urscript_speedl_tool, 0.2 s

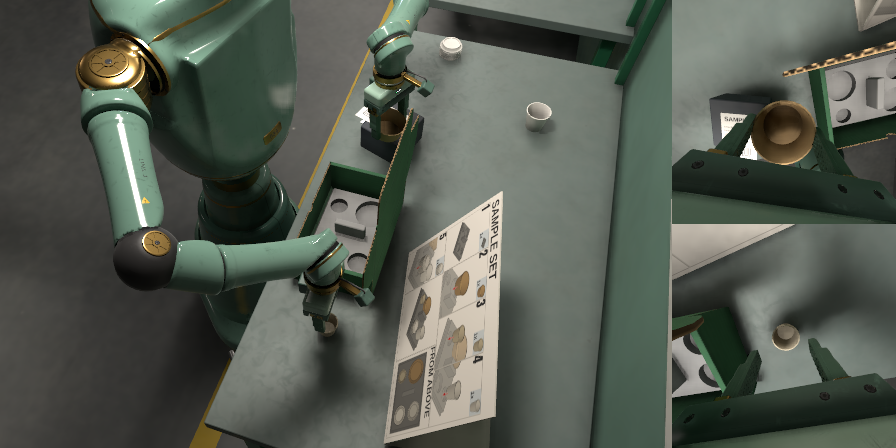R -38 1069 521, 0 100 0, -29 0 -96, 66. L 102 985 935, 4 100 -6, -71 -1 -70, 75. Base. Camera 1155, -1 83 56, 100 2 0

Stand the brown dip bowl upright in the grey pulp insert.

speedl(in_tool([0.000, 0.000, 0.000, 0.00, 0.00, 0.00]), a=5) # right
rq_move(102) # right
speedl(in_tool([0.078, 0.224, 0.025, -0.01, 0.20, 0.34]), a=5) # left
rq_move(82) # left
set_base([0.000, 0.000, 0.00])
